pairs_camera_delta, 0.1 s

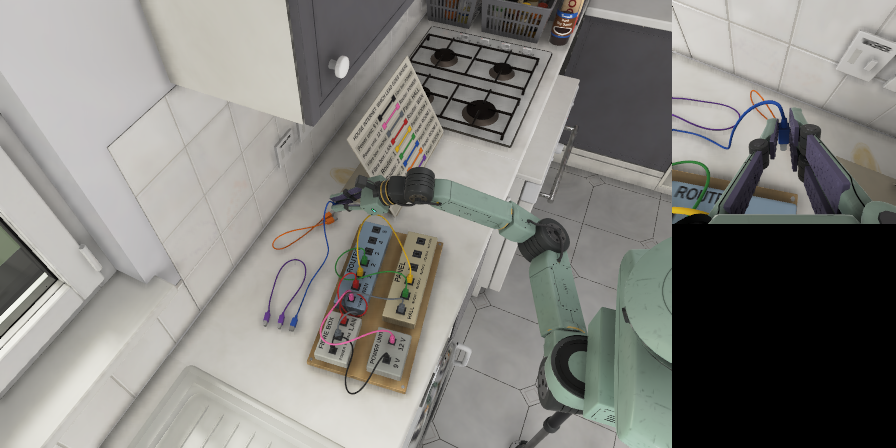R 8 -54 1337, -77 14 62, 17 -90 41, 12. Base. Camera 1197, -6 -61 -79

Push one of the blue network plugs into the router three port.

position x=+39 y=-8 z=+24 rotation rx=-4.7 ry=-2.3 rz=+7.2 grip=-12 | base forward=+0 left=+0 turn_left=+0.0
